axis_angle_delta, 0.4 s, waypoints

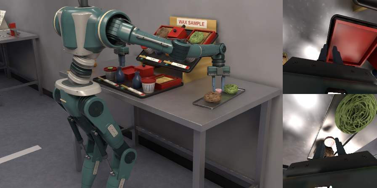R 486 -507 42, -14 -15 -98, 73 -68 0, 33. L 419 226 66, 0 -1 -100, -4 -100 1, 18. Base. Camera -889 -1487 606, 61 72 -33, 75 -66 -3

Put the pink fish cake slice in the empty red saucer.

right position: -4.3 7.0 3.4; rotation: -0.01 -0.04 -1.00 7.2; gripper: 3.3
left position: -3.5 7.6 0.8; rotation: 0.00 0.00 -1.00 24.5; gripper: 2.8
base: 0.0 0.0 0.0
